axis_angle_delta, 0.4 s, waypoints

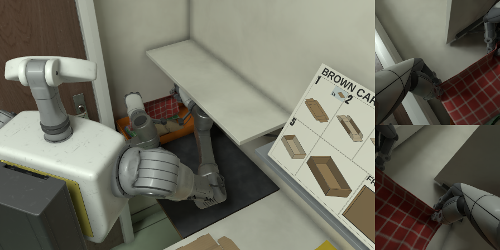R 767 -8 195, 56 65 -51, 34 39 86, 0, tips 17 41 135, 26 54 136, 6 52 136, -11 51 131. L 622 115 199, 56 49 -67, -50 -44 -75, 0, tips 17 -42 135, 25 -53 135, 7 -53 136, -11 -51 132. Base. Camera -462 -522 1108, 72 27 -64, 34 -94 -1

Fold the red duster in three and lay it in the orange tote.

right position: 0.2 0.3 -0.8; rotation: -0.74 0.67 0.02 1.9; thumb: 0.2 1.8 -0.6; index: -0.3 -1.1 -0.5; middle: -0.1 -0.6 -0.3; ring: 0.0 0.0 0.0
left position: 0.2 0.2 -0.7; rotation: -0.76 0.64 0.03 1.4; thumb: 0.2 -1.6 -0.6; index: -0.2 0.9 -0.3; middle: -0.1 0.6 -0.3; ring: 0.0 0.0 0.0
base: 0.0 0.0 0.0
